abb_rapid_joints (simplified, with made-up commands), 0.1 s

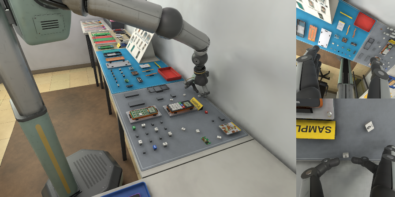R joints 69 40 -95 51 -54 -6 24, 662 -420 19, 21 -5 -98, 23 97 0, 26, tips 0 -23 129, 23 99 133, 0 21 131, -23 101 131. L joints 130 4 -125 74 -72 46 -115, 594 51 430, 0 0 -100, 0 -100 0, 126, tips 0 76 145, 23 -74 147, 0 -74 147, -23 -74 147. Torso joints 882. Base. Camera -113 -866 557, 54 63 -56, 76 -65 0
T_ROB_R: MoveAbsJ [69.3,40.0,-95.1,51.2,-54.1,-6.1,24.1], v10, fine, tool0;
T_ROB_R: g_MoveTo 25.8;
T_ROB_R: Set_thumb [0.0,-22.7,128.8];
T_ROB_R: Set_index [23.0,98.6,132.7];
T_ROB_R: Set_middle [0.0,20.9,130.7];
T_ROB_R: Set_ring [-23.0,100.7,130.9];
T_ROB_L: MoveAbsJ [130.2,4.1,-125.1,74.4,-71.8,46.5,-114.8], v10, fine, tool0;
T_ROB_L: g_MoveTo 126.1;
T_ROB_L: Set_thumb [0.0,75.7,144.9];
T_ROB_L: Set_index [23.0,-74.0,146.6];
T_ROB_L: Set_middle [0.0,-74.0,146.6];
T_ROB_L: Set_ring [-23.0,-74.0,146.6];
Set_torso [881.9];
Set_base [0.0,0.0,0.0];

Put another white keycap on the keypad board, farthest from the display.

T_ROB_R: MoveAbsJ [68.9,39.5,-95.2,50.4,-53.6,-6.0,23.7], v40, fine, tool0;
T_ROB_R: g_MoveTo 23.0;
T_ROB_R: Set_thumb [0.0,-20.7,128.8];
T_ROB_R: Set_index [23.0,102.7,128.6];
T_ROB_R: Set_middle [0.0,18.9,130.7];
T_ROB_R: Set_ring [-23.0,102.9,128.8];
T_ROB_L: MoveAbsJ [130.1,4.1,-125.2,74.3,-71.8,46.5,-114.9], v10, fine, tool0;
